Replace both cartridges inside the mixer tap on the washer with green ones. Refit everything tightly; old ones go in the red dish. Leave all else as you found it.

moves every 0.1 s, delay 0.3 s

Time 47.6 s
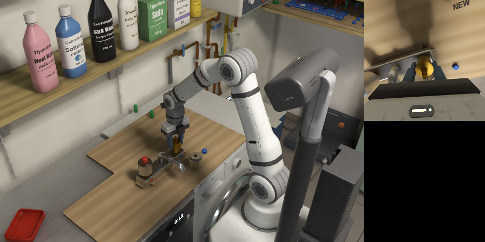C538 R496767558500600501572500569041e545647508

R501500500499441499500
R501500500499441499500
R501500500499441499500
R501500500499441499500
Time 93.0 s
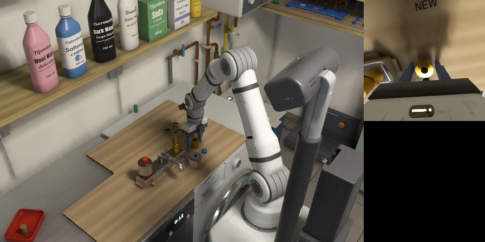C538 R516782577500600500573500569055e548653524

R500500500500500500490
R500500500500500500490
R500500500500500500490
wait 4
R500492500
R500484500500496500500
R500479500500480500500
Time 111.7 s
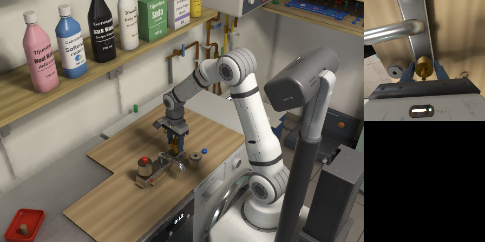C538 R496768558500600500430500571050e544647509

R500500500500500500460
R500500500500502500490
R500500500500519500490
R500500500500540500490
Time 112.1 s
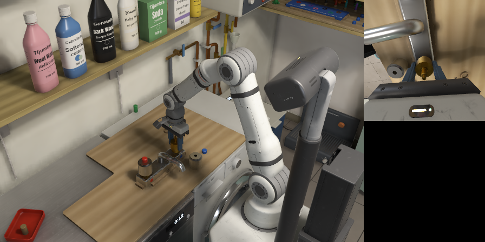C538 R496768558500600500430500571041e545647509

R500500500500553500500
R500500500500557500500
R500500500500558500500
R500500500500558499500
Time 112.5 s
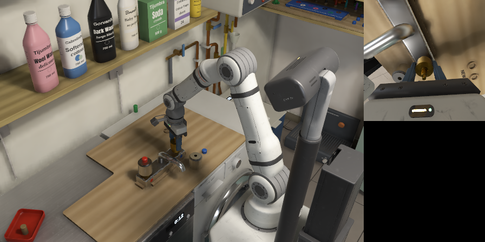C538 R496768558500600500459500591041e545647509

R500500500500558499500
R500500500501558499500
R500500500501558499500
R500500500501558499500
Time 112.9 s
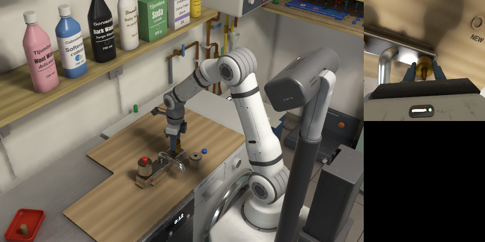C538 R496768558500600500537500593041e545647509

R500500500501557499500
R500500500501557499500
R500500500500558499500
R500500500500558499500
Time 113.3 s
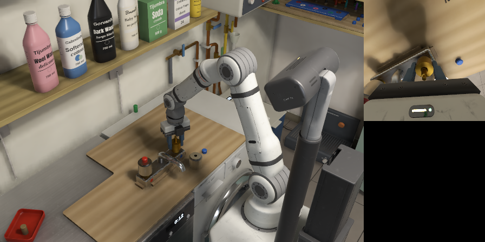C538 R496768558499600500593501537041e545647509

R500500500500558499500
R500500500500558499500
R500500500500558499500
R500500500500558499500
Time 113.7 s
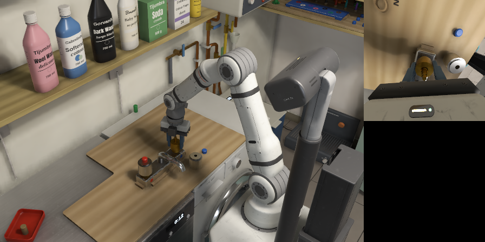C538 R496768558499600500591501459041e545647509

R500500500500558499500
R500500500500558499500
R500500500500558499500
R500500500500556499500
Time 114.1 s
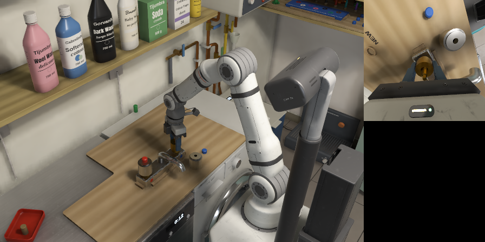C538 R496768558499600500533501406041e545647509

R500500500500539499500
R500500500500518500500
hold
hold
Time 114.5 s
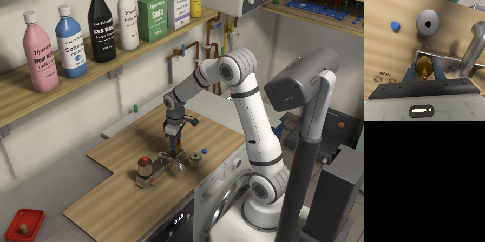C538 R496769558500600500457500410041e544647509

R500500500500500500510
R500500500500500500509
hold
hold
hold
